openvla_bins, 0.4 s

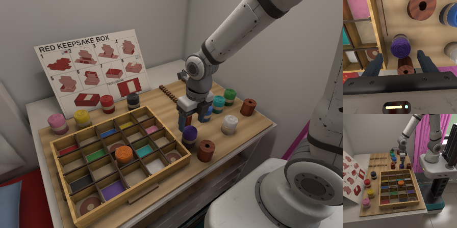R 70 32 656, -5 73 68, 82 -36 45, 76. Base. Camera 593, 5 -73 -68

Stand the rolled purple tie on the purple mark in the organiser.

129 128 129 127 127 129 176 128 128 128
